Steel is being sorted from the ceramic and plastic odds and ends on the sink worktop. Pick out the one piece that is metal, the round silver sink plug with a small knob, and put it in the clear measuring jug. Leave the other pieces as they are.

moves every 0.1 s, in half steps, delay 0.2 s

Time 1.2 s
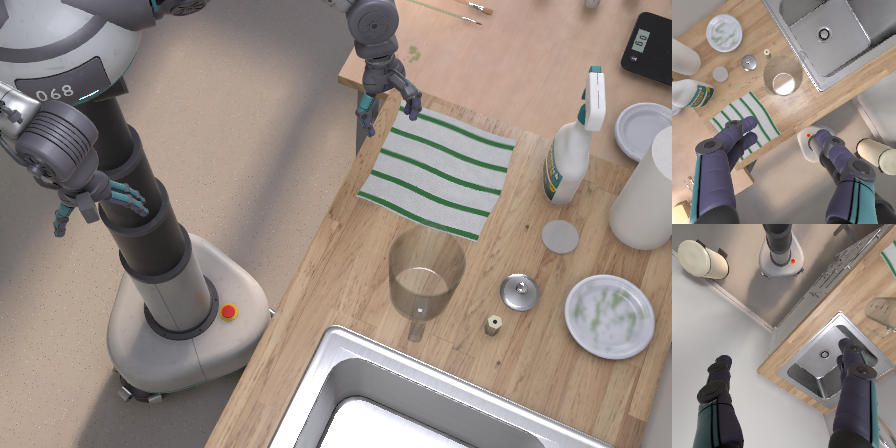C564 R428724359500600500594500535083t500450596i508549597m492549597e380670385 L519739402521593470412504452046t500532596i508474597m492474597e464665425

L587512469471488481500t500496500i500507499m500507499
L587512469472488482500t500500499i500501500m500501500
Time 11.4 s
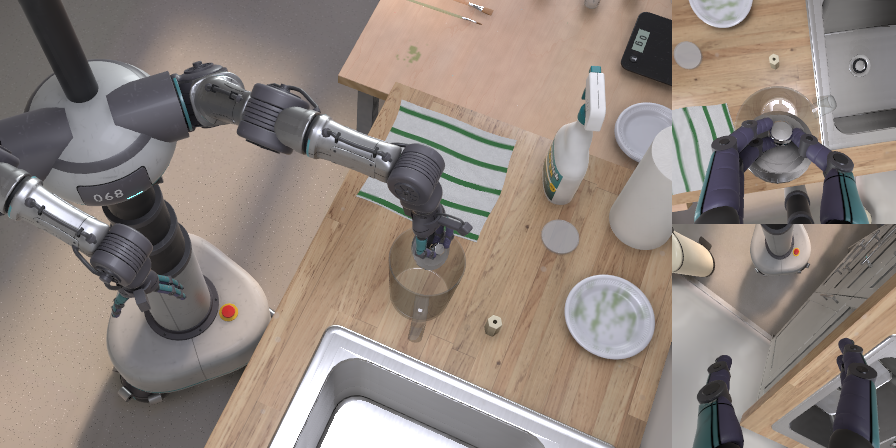C564 R428794359500600500594500535083t500450596i508549597m492549597e380740385 L535784377524595481440500420011t500511595i508486597m492491596e476751411

L501528504501500498500t500481490i500520491
L501552504
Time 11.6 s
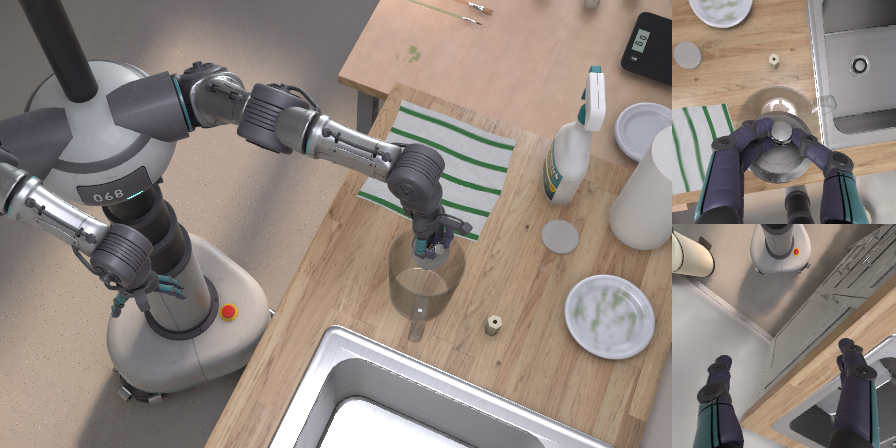C564 R428794359500600500594500535083t500450596i508549597m492549597e380740385 L535784377524595481440500420011t500511595i508486597m492491596e476751411

L499572502e489508483
L500584500e494514481
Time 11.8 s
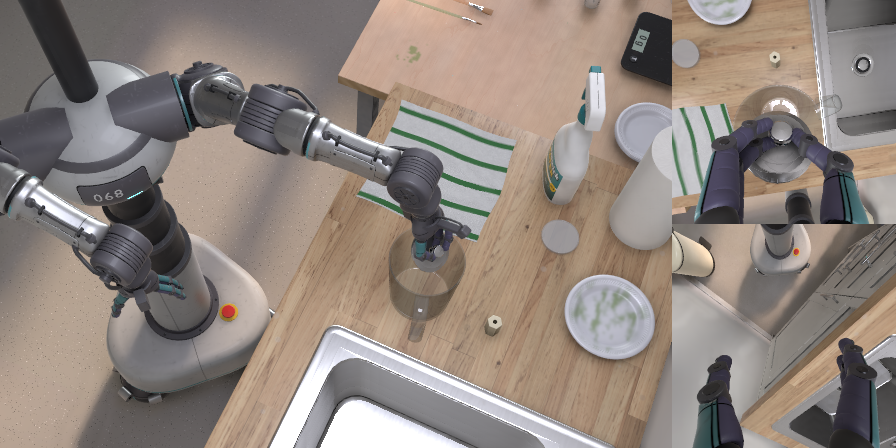C564 R428794359500600500594500535083t500450596i508549597m492549597e380740385 L535788378525595482440500420011t500511596i508486597m492491596e475750411

L500588500e502520484
L499590502e507524486
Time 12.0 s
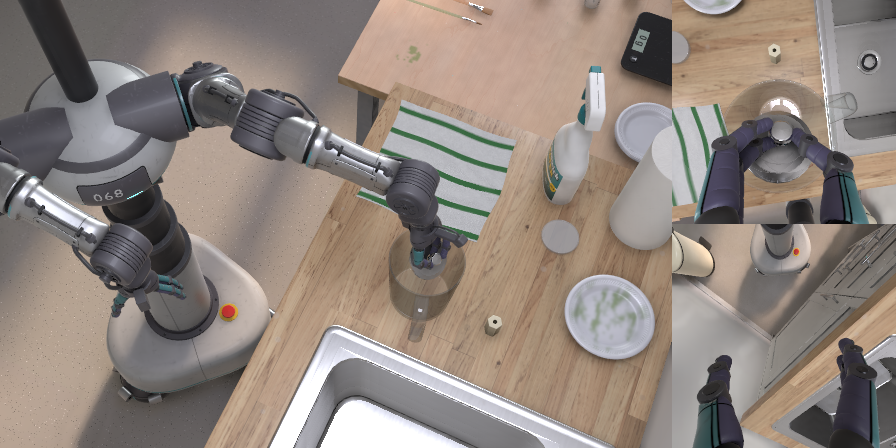C564 R428794359500600500594500535083t500450596i508549597m492549597e380740385 L535797378525595482440500420011t500511596i508486597m492491596e474751409

L499586502
R500498500 L500578500
